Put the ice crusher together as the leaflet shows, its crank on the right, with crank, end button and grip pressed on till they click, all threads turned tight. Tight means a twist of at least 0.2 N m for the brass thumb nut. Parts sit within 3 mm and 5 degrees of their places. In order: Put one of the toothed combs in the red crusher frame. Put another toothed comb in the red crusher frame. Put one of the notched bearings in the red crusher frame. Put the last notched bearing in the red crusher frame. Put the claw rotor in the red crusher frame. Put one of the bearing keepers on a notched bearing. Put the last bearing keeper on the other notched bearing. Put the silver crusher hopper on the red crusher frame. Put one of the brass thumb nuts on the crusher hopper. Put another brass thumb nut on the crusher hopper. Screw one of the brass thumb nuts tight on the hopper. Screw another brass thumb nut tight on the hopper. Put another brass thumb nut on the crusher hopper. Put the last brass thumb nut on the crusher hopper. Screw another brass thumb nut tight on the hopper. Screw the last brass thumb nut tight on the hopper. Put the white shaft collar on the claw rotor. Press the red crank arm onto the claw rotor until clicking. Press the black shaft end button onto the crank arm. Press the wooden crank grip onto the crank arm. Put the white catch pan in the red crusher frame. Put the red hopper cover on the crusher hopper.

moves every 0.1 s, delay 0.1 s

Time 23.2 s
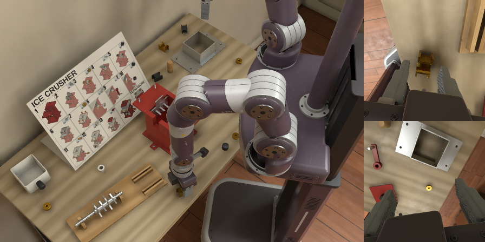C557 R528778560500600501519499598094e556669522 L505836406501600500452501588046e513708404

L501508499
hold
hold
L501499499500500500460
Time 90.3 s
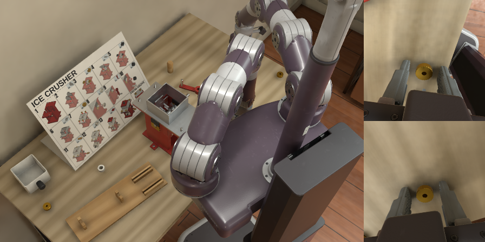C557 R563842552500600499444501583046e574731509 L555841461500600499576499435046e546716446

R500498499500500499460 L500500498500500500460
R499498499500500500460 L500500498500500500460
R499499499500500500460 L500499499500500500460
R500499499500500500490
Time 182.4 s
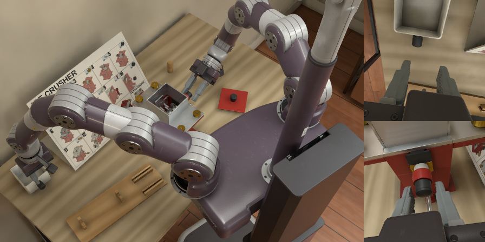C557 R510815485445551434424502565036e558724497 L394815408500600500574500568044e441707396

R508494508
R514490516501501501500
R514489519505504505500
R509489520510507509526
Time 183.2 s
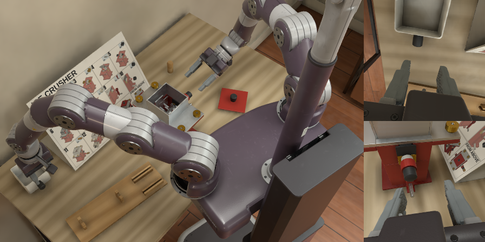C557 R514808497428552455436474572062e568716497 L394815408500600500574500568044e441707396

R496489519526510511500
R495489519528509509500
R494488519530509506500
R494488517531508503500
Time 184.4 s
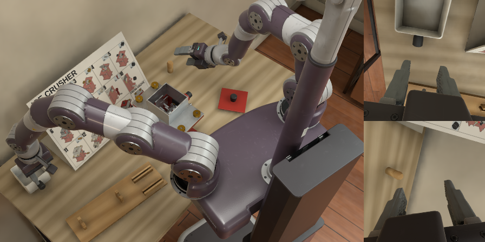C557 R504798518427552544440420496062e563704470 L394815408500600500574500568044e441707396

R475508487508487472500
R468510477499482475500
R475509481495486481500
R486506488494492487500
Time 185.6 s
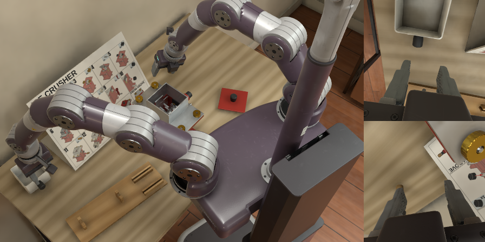C557 R487809510474594520408482465062e539701472 L394815408500600500574500568044e441707396

R531519523502502481500
R532514537513503485500
R524506545521503491500
R513500547525502498500
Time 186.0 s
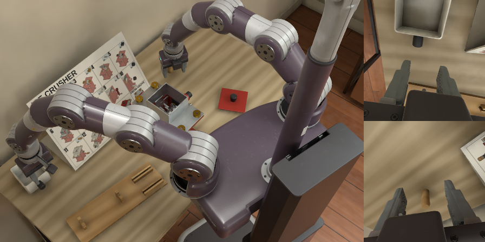C557 R498817519501598520406507468062e536710477 L394815408500600500574500568044e441707396

R500497545527500505500e497510503 Le500502500
R490498538525498510500
R483502527521495514500
R482504516517494515500
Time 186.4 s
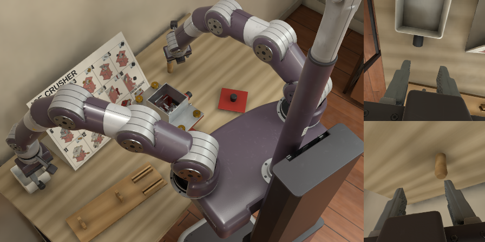C557 R499818538498585553405514473062e536716479 L394814408500600500574500568044e441707396

R485508505511494514500
R489508498506494511500
hold
R499501498501499502500
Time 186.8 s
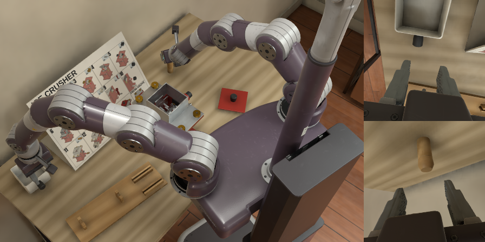C557 R493821542478572566406502467062e540726475 L394815408500600500574500568044e441707396

hold
hold
hold
hold
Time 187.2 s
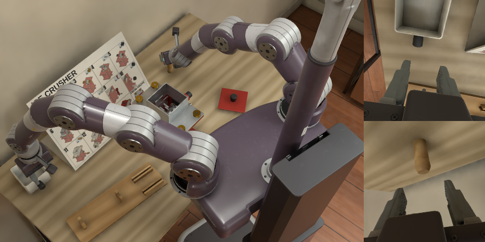C557 R492821542477571566406501466062e541728475 L394815408500600500574500568044e441707396

hold
R502498499
hold
R502499500
hold
R502499500
hold
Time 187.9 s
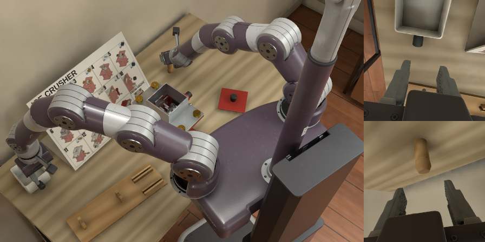C557 R492821542477571566406501466062e541727475 L394815408500600500574500568044e441707396

R501504499500500500482
R499514498
R498522498
R499525498
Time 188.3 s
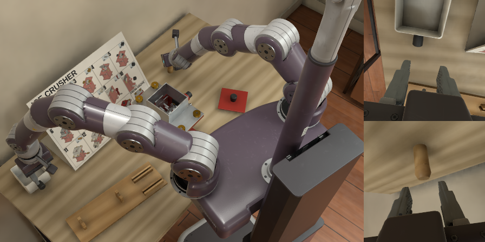C557 R492824541477571566406501466044e540730475 L394815408500600500574500568044e441707396

R501524498
R502521499
R502515499
R502507499
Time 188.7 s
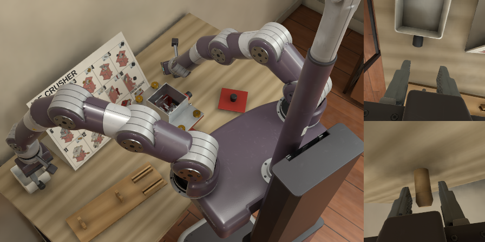C557 R491835541477572566406501466044e539740475 L394815408500600500574500568044e441707396

hold
hold
R501499500500500500460
R501499500500500500460
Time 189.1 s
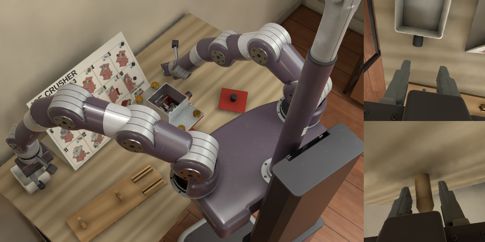C557 R491837541477571566406501466039e539742475 L394815408500600500574500568044e441707396

R502500500500500500475
hold
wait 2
R506490500499501497500
R512481499497503494500
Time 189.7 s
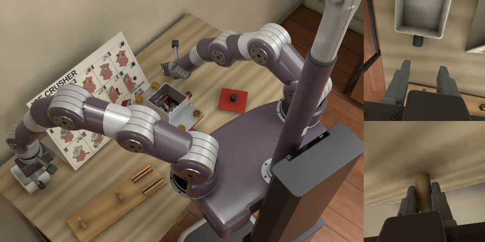C557 R491836541477571566406501466024e539742475 L394815408500600500574500568044e441707396

R520478493492506490500
R528481485487508486500
R529487474482507485500
R526493463478506486500
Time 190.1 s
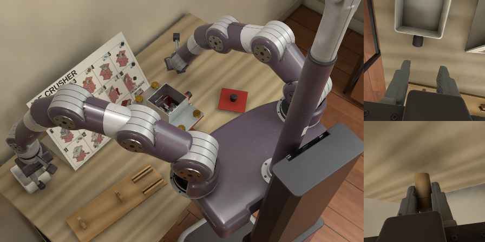C557 R497830539489578561405509471024e536727478 L394815408500600500574500568044e441707396

R517496454475503491500
R507497449473501497500
R493494448474500504500
R481488452478499511500
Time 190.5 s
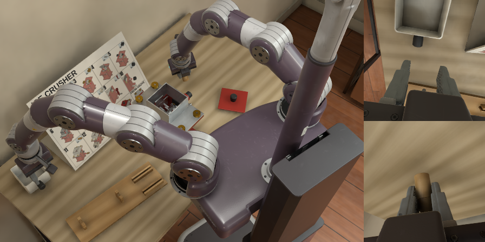C557 R506827520506595529405514473024e533714479 L394815408500600500574500568044e441707396

R475477472490499518500
R475468494502501522500
R481469507510503523500
R488474515514503522500
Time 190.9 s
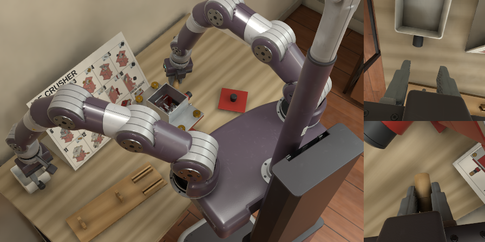C557 R496818508483597515405488471024e536703477 L394815408500600500574500568044e441707396

R494479520516505521500
R499481524516507521500
R507483529514511522500
R512485532511514524500
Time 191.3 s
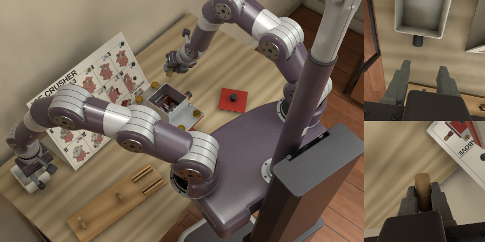C557 R493809516456582538410465473024e540698476 L394815408500600500574500568044e441707396

R512487531505516526500
R509490526498514528500
R500495511489506528500
R492500495481499526500
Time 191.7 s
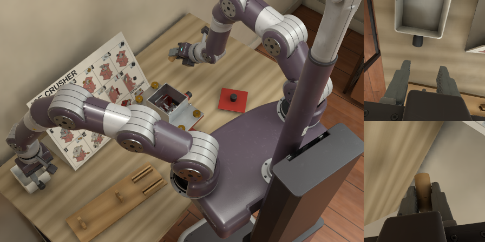C557 R497803529440559554425435488024e546703483 L394815408500600500574500568044e441707396

R491506484476494521500
R494510480473492516500
R499513478470492511500
R503515478468492506500
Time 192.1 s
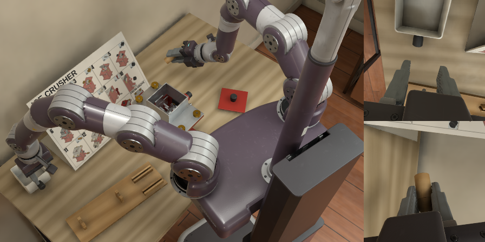C557 R493805524420551532450414511024e551709491 L394815408500600500574500568044e441707396

R508517478468492500500
R512519479468492496500
R515519481469493491500
R518518482471494488500
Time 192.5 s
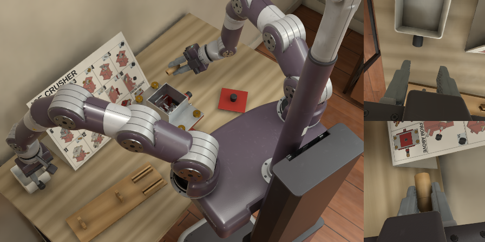C557 R495812514417556497449426545024e555715498 L394815408500600500574500568044e441707396

R521516484473495484500
R523515486475495482500
R524513488478495480500
R524511490481496479500
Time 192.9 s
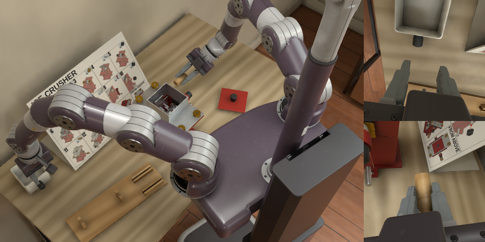C557 R503820507431564466433463564024e557720502 L394815408500600500574500568044e441707396

R521508493486497481500
R517505495490497485500
R510503497495498491500
R504501500
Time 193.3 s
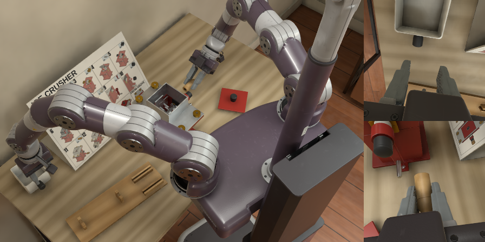C557 R511823504450569448425494566024e557723503 L394815408500600500574500568044e441707396

hold
hold
hold
hold
R507506491
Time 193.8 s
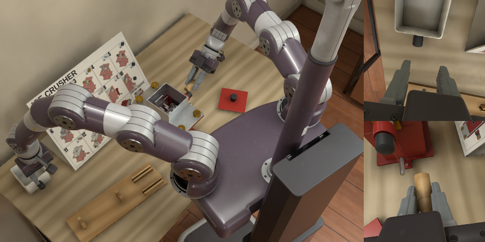C557 R513824503454571446424500565024e556724503 L394815408500600500574500568044e441707396

R513513482
R515516479500501499500
R514515479
R506508484
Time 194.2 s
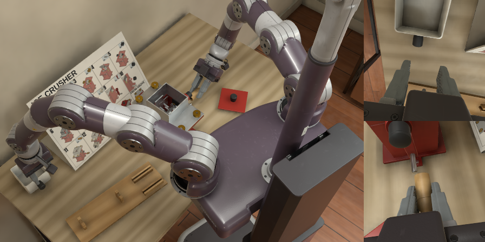C557 R517829496454571446424501565024e557725504 L394815408500600500574500568044e441707396

R498502489
R495500491
R495499492
R497499495
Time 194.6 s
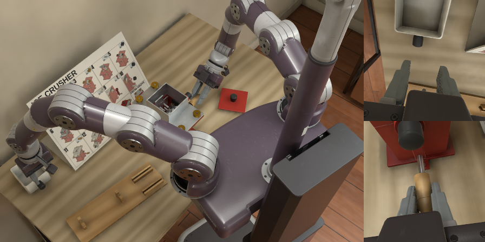C557 R516831492455571446424501565024e555725502 L394815408500600500574500568044e441707396

hold
hold
hold
R496499494
R491499488
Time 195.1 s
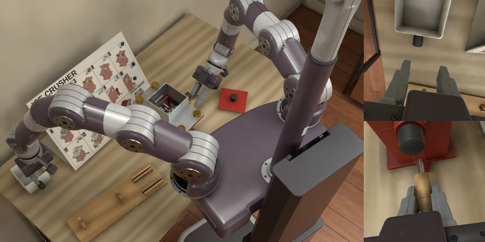C557 R516831491454571446424501565024e554725502 L394815408500600500574500568044e441707396

R490499487
R492499489
R494499491
R494498492
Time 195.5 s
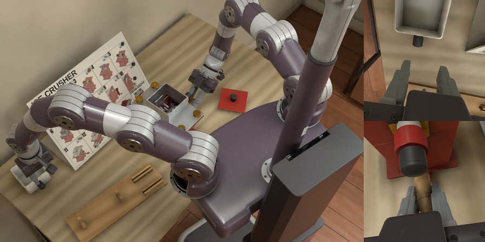C557 R511831486455572447424501565024e550724499 L394815408500600500574500568044e441707396

R494498491
R492498489
hold
R494497490
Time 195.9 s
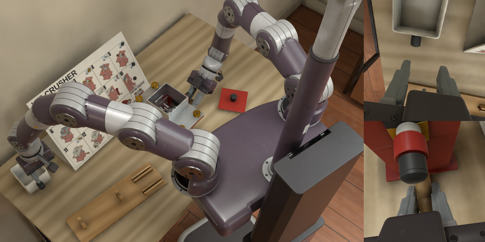C557 R511831486455572447424500565024e549724498 L394814409500600500574500567044e441707396

hold
hold
R498498494
R501498498
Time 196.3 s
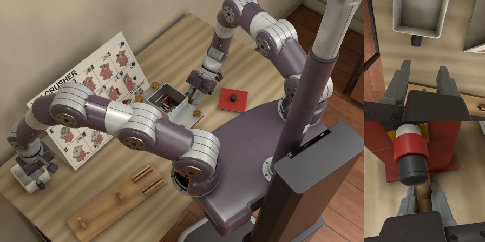C557 R510831485455572447424500566024e549723498 L394814408500600500574500568044e441707396

R504498501
R506498504
R505499505
hold
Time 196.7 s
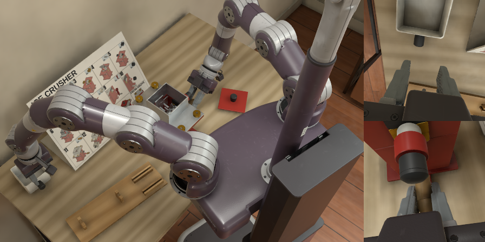C557 R511831486454571446424501565024e550724499 L393815407500600500574500568044e441707396

hold
hold
R501499500 L496503498500499500518
R500499498 L491507497
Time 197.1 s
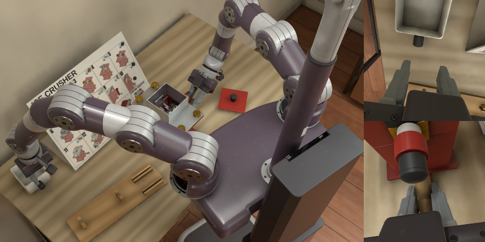C557 R511831486454571446424501565024e551725500 L393815407500600500574500568044e441707396

L489511497500499500500
L491513498500499500500
L495508498
R501499499500500500514
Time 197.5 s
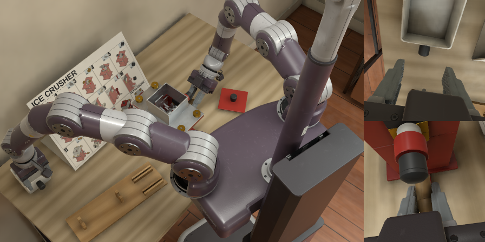C557 R511831486454571446424501565024e550725499 L389820407501600500573499569062e438715396

hold
hold
hold
R502498501
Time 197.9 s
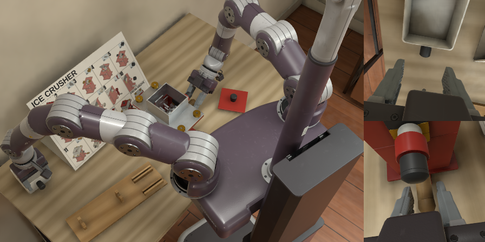C557 R511831486454571446424501565038e550725499 L389820406501600500572499569062e438715395

R508495508
R514491515
R518488519501502501500
R518488520503506504500
